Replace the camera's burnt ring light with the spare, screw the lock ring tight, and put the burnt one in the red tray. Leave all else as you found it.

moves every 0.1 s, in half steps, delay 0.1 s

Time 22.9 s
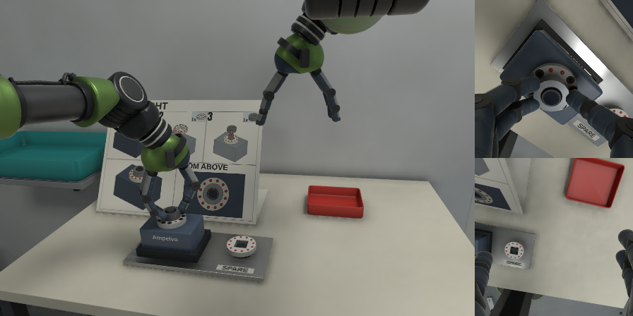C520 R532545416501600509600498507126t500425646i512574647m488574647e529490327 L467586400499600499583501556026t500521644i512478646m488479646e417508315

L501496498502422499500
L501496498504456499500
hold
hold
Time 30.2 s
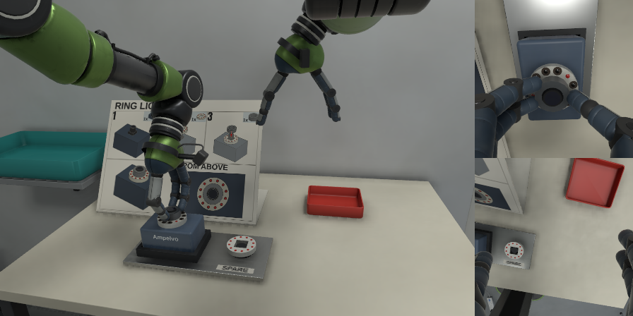C520 R532545416501600509600499507126t500425646i512574647m488574647e529490327 L466585400499600501483501401027t500522645i512480647m488477646e434492347

L499498498499364498500
L499498498501364496500
L499498498501364496500
L499496498501364496500
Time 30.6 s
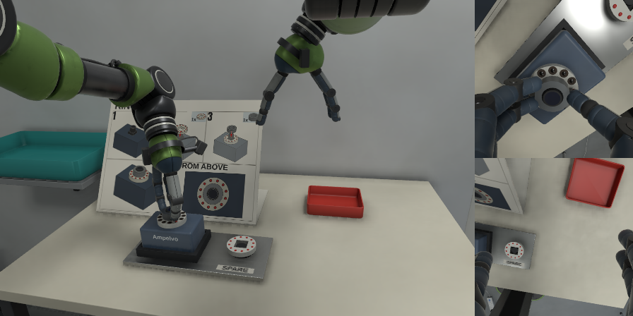C520 R532545416501600509600499507126t500425646i512574647m488574647e529490327 L467585400498600500562501421027t500522645i512480647m488477646e425500337

L499496498501366498500
L499498498501366498500
L499498498502364499500
L499498498503364497500
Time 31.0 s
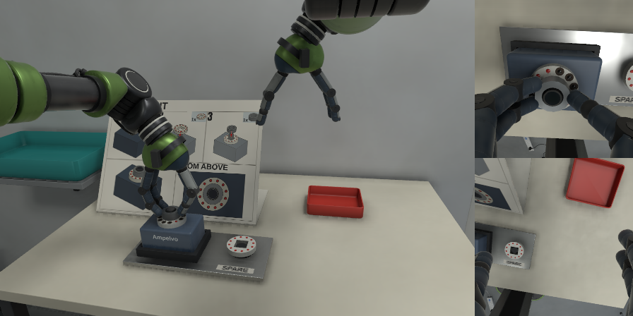C520 R532545416501600509600499507126t500425646i512574647m488574647e529490327 L467585401498600499600502492027t500522645i512480647m488477646e419506323

L499496498503370497500
L499496498502382499500
L499496498502394499500
L501496498504428499500
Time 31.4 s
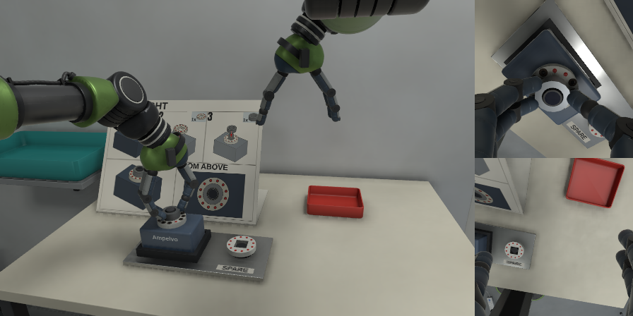C520 R532545416501600509600498507126t500425646i512574647m488574647e529490327 L466585401499600498576502565027t500522645i512480647m488477646e417508313

L501496498504462499500
hold
hold
hold
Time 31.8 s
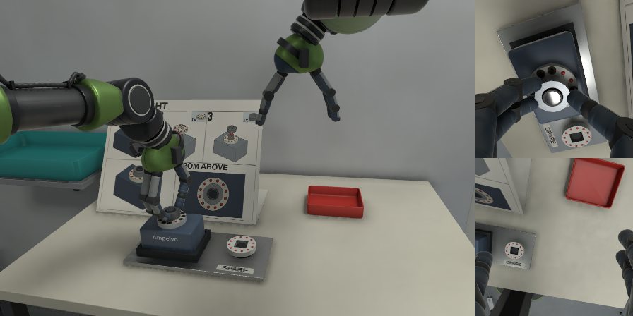C520 R532545416501600509600498507126t500425646i512574647m488574647e529490327 L466585401500600500558500581027t500522645i512480647m488477646e417508312

L501496498500502500500t500488496i500510497m500508498
L501496498500506500500t500496499i500504499m500503499
L501496498500522500500t500501500i500499500m500499500
L501498498500544500500t500502500i500498500m500498500
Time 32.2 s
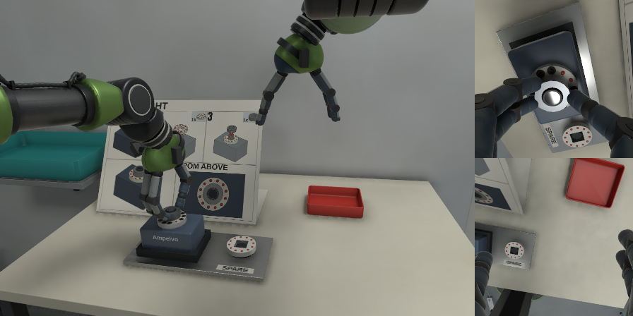C520 R532545416501600509600498507126t500425646i512574647m488574647e529490327 L466585401500600499562501578029t500523645i512478647m488477646e417508312

L499498498500572500500t500503500i500497500m500497500
L499498498500596500500t500504500i500497500m500496500
L499500498501616498500t500505500i500493500m500496500
L501500498501626498500t500505500m500497500
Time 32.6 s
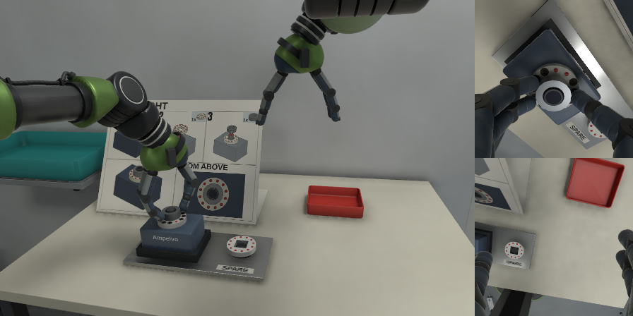C520 R532545416501600509600498507126t500425646i512574647m488574647e529490327 L466585400499600499593501536037t500528645i512474647m488473646e418507317

L501498498499632498500t500503500m500498500
L501496498498634499500
L501496498498634499500
L499498498498634499500
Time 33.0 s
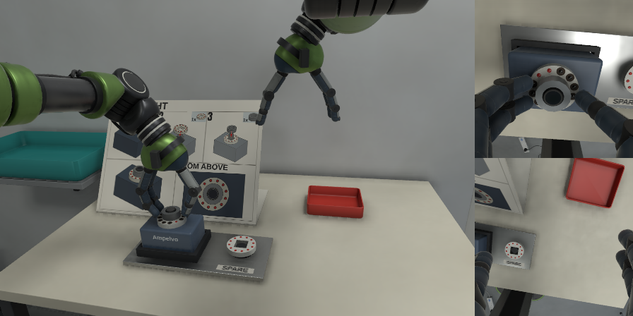C520 R532545416501600509600498507126t500425646i512574647m488574647e529490327 L467585400500600501590501456043t500531645i512470647m488471646e422503330

L499498498498634499500
L497498497498634501500
L497498497499634502500
L497498495499634504500
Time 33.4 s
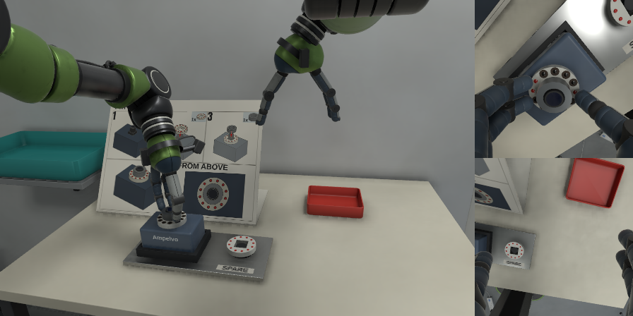C520 R532545416501600509600498507126t500425646i512574647m488574647e529490327 L467585400501600501528500404043t500531645i512470647m488471646e429495343

L497496495499634504500
L497496497499634504500
L497496497499634502500
L495498496501634502500
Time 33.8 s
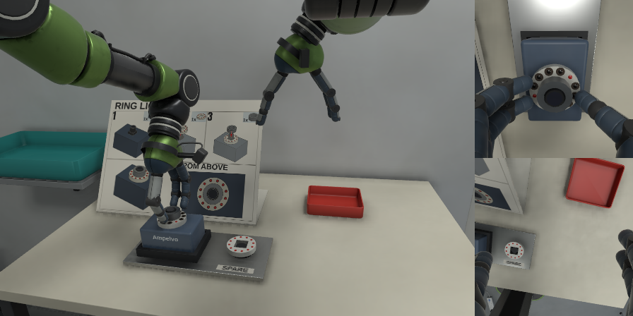C520 R532545416501600509600498507126t500425646i512574647m488574647e529490327 L466585400501600500449500414043t500531645i512470647m488471646e437490347

L496498499501634502500
L496498499501636502500
L496498499503636503500
L496498499503634503500
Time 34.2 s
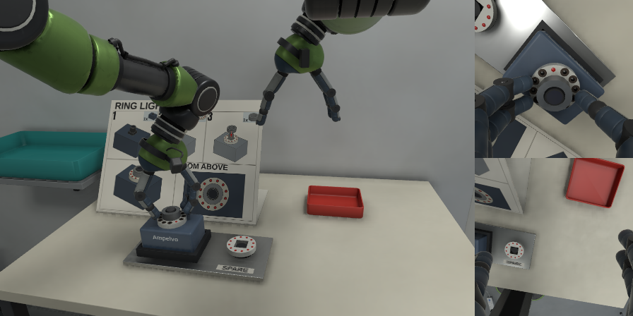C520 R532545416501600509600499507126t500425646i512574647m488574647e529490327 L466585400501600499402501481043t500531645i512470647m488471646e437496338

L496498499503634503500
L498498499502634501500
L498500499502636501500
L500498500502634499500
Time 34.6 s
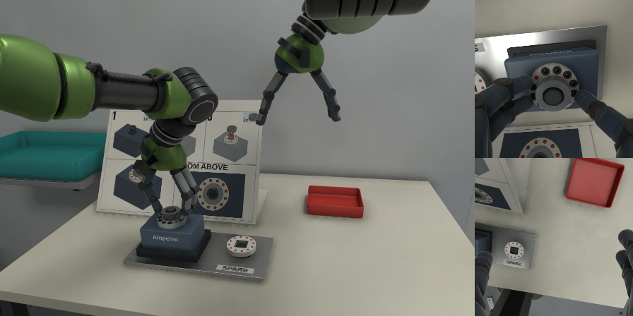C520 R532545416501600509600499507126t500425646i512574647m488574647e529490327 L466585400500600498414501550043t500531645i512470647m488471646e432502328

L500498500504634499500
L500498500504634499500
L500498500504628499500
L500498500503616497500
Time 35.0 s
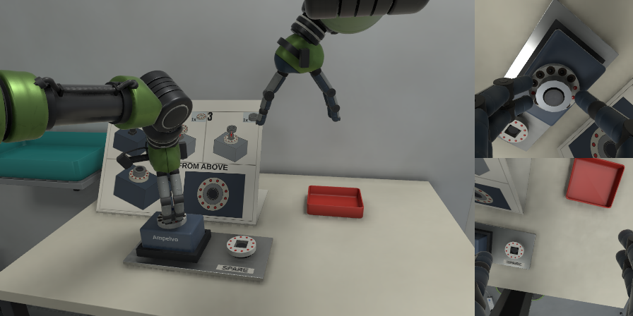C520 R532545416501600509600499507126t500425646i512574647m488574647e529490327 L466585400499600498489502599043t500531645i512470647m488471646e421507315

L499498502503600497500
L499498502503564497500
hold
hold
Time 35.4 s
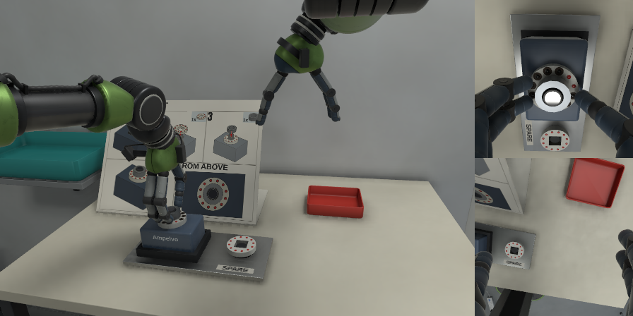C520 R532545416501600509600498507126t500425646i512574647m488574647e529490327 L466585401500600500533501594043t500531645i512470647m488471646e418508312

L500498500501502498500
hold
hold
L499498498
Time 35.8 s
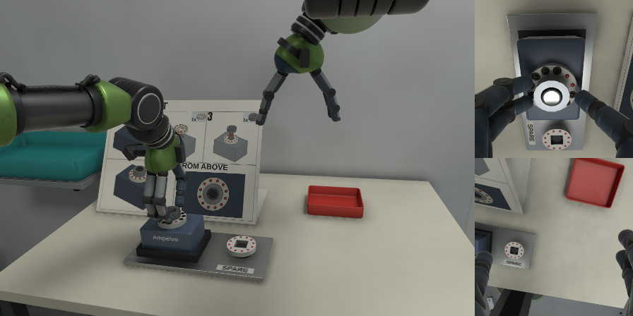C520 R532545416501600509600498507126t500425646i512574647m488574647e529490327 L466585401500600500534500594043t500531645i512470647m488471646e418508312

Lt500496500i500506499m500505500
L499500498502500501500t500489500i500512499m500511500
Lt500499500i500502500m500501500
Lt500494499i500505499m500505499
L498498499500498500500t500491497i500508498m500507498
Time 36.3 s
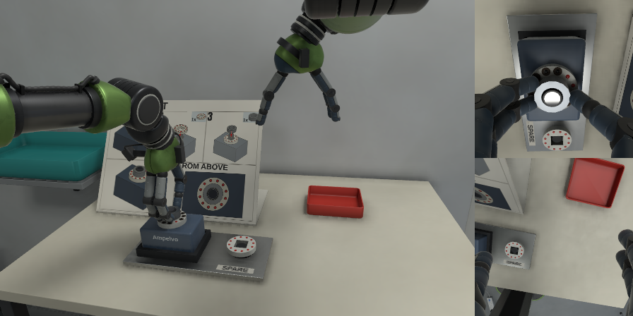C520 R532545416501600509600498507126t500425646i512574647m488574647e529490327 L466585401500600500534500594033t500526645i512475647m488476646e418508311

Lt500486496i500511497m500511497
Li500510497
Lt500487496i500512497m500511497
L501498498502494501500m500512497
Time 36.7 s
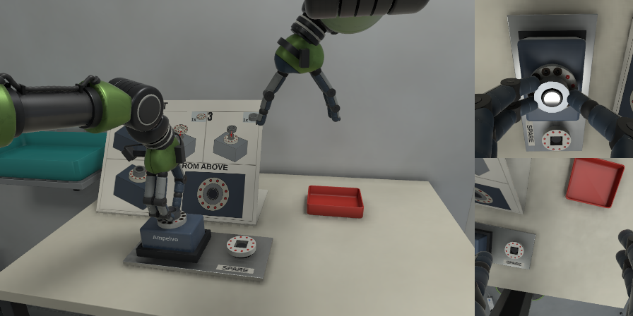C520 R532545416501600509600498507126t500425646i512574647m488574647e529490327 L466586401500600500533500594028t500522644i512477646m488478646e418508311

L499498498502478501500
L499498498500454500500
L499498498500424500500
L499498498500398500500
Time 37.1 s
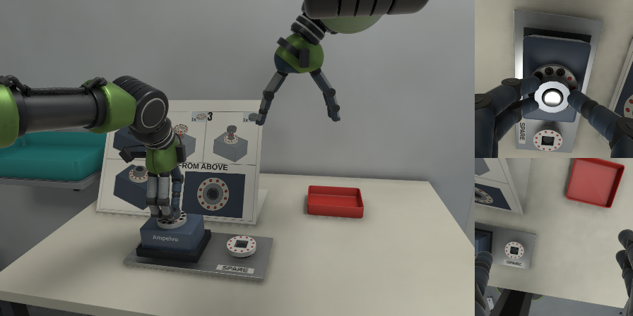C520 R532545416501600509600498507126t500425646i512574647m488574647e529490327 L466585401500600500509500600027t500522645i512478646m488478646e419508312

L499498498500380500500
L499498498502370501500
L499498498502366501500
L499498498501366502500
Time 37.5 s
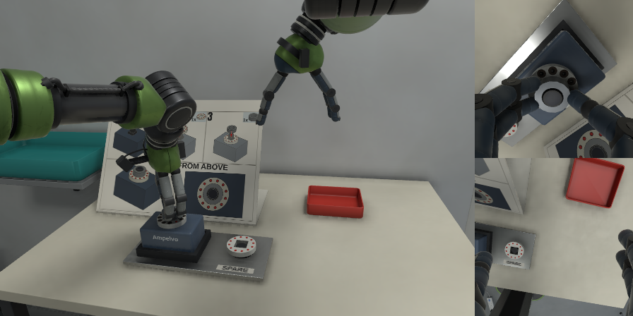C520 R532545416501600509600498507126t500425646i512574647m488574647e529490327 L466586400500600500446500584027t500522645i512478646m488478646e424506317

L498498499499366502500
L500498500498366501500
L499498498498366499500
L499498498498366499500
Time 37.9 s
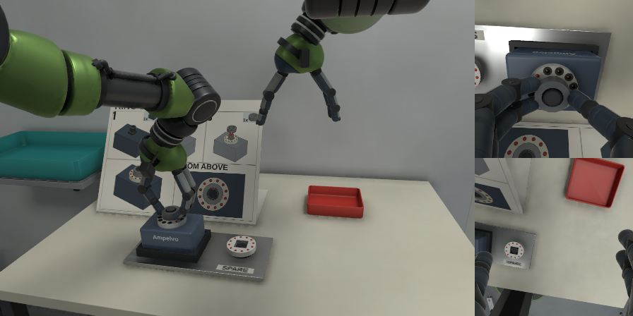C520 R532545416501600509600498507126t500425646i512574647m488574647e529490327 L466585400500600500401500517027t500522645i512478646m488479646e434500330

L499498498498364499500
L499498498498364499500
L499498498498366499500
L499498498498366499500
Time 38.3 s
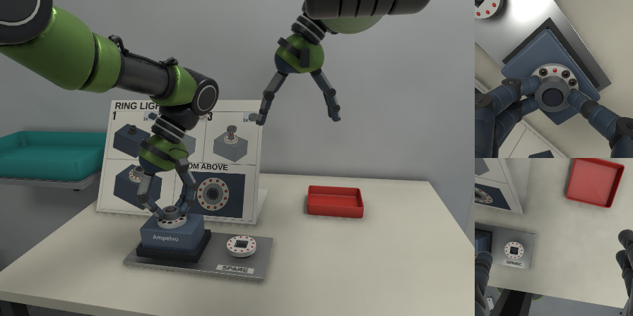C520 R532545416501600509600498507126t500425646i512574647m488574647e529490327 L466585400499600501428500431027t500522645i512478646m488479646e439491345

L499498498499364498500
L499498498499364498500
L499498498499364496500
L499498498499366496500
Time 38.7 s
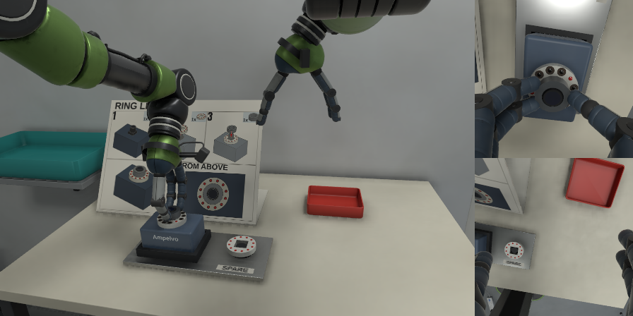C520 R532545416501600509600499507126t500425646i512574647m488574647e529490327 L466585400499600500492500400027t500522645i512478646m488479646e435491348

L499498498501364496500
L499498498501364498500
L498498499501364498500
L500498500501364496500
